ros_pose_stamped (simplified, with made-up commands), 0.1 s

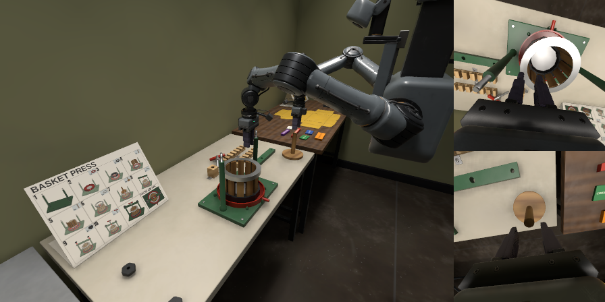R 474 -251 198, 0 0 -100, -1 -100 0, 46. L 539 220 250, 0 0 -100, 0 100 0, 24. Base. Camera 94 1040 664, 51 -74 -44, -83 -56 -2
right_pose: {position: {x: 0.4740, y: -0.2506, z: 0.1980}, orientation: {x: -1.000, y: 0.003, z: -0.001, w: 0.001}}
right_gripper: {position: 0.0464}
left_pose: {position: {x: 0.5391, y: 0.2197, z: 0.2501}, orientation: {x: -0.001, y: 1.000, z: -0.001, w: 0.002}}
left_gripper: {position: 0.0237}
base: {forward: 0.0000, left: 0.0000, turn_left: 0.000}

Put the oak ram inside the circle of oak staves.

right_pose: {position: {x: 0.4736, y: -0.2505, z: 0.1889}, orientation: {x: -1.000, y: 0.003, z: 0.000, w: 0.000}}
left_pose: {position: {x: 0.5396, y: 0.2208, z: 0.2507}, orientation: {x: -0.001, y: 1.000, z: -0.001, w: 0.002}}
base: {forward: 0.0003, left: 0.0001, turn_left: 0.000}
